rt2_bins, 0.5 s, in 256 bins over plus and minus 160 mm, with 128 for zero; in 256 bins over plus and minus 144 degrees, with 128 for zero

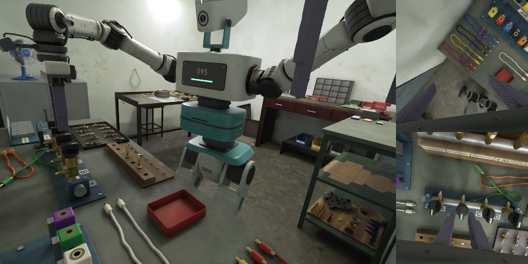R 590 -149 1008, 0 0 -100, -21 -98 0, 30. L 463 464 1175, 0 0 -100, 59 -81 0, 128. Base. Camera 811 461 1195, -78 -54 -32, -59 81 8

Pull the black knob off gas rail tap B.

0 128 128 105 128 128 128 255 129 128 129 128 128 128 0 128 128 128
